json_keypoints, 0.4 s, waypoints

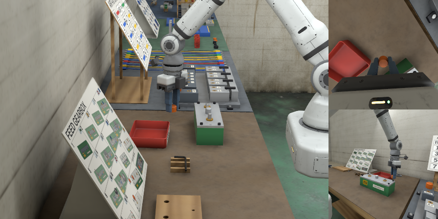R 556 -121 66, -1 0 -100, -57 -82 0, 27. Base. Camera 408 1660 672, 9 -94 -33, -99 -10 1
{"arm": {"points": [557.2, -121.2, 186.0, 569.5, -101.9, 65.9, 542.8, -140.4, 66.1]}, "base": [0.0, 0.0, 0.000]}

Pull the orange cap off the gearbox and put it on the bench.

{"arm": {"points": [568.1, -131.7, 143.0, 574.4, -123.9, 23.0, 561.6, -139.3, 23.0]}, "base": [-0.1, 0.0, 0.000]}
